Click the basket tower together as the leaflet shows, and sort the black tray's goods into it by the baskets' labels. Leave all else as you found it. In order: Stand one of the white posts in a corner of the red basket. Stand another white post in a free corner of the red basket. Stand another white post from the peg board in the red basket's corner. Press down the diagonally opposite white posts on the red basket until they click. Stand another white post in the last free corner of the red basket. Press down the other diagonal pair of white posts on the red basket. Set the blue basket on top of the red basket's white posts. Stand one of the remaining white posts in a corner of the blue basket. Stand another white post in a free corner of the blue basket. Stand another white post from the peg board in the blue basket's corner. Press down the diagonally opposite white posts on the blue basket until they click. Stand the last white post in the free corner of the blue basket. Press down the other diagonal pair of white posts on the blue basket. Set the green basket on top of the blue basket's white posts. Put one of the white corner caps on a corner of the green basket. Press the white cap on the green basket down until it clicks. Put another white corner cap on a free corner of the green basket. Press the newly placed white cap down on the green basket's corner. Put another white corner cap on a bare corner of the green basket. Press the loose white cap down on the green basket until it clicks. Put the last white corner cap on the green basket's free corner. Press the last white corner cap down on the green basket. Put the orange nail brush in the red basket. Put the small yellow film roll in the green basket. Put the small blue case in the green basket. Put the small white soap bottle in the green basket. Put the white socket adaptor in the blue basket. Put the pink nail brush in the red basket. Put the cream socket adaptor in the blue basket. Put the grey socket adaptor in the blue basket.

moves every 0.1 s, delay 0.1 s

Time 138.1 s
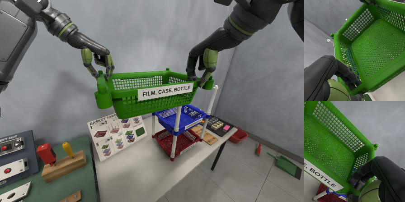C526 R530521329502599511457491590009t514534624i523558625m505558625r490543556l478542551e598523290 L453520344503599511409507458010t515470624i523445625m505445625r490457556l478458551e402530291 E494526

B537450510
Lt506473490i499511495m504518489 B540448510
B541447510
B541446510
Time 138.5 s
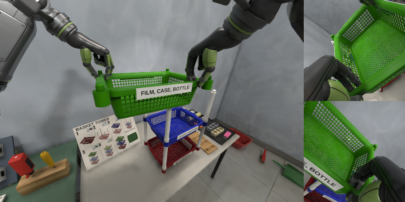C526 R530521329502599511457491590009t515534624i523558625m506558625r490543556l478542551e597523290 L453520344503599511409507459010t513470624i522446625m502444625r490457556l478458551e401530291 E494526

Lt502474490i497512495m499515491 B541446510
B540448510
B538451510
Li498512495m496513493 B535454509
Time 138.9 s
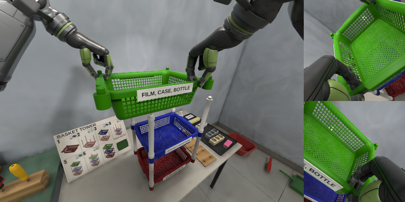C526 R530521329502599510457491590009t515534624i523558625m506558625r490543556l478542551e597523289 L452520344502599511410507458009t516470624i523446625m509446624r490457556l478458551e401530290 E494526

Rt500524491m499484491 B532458508
B528463507
B523469506
B518475505
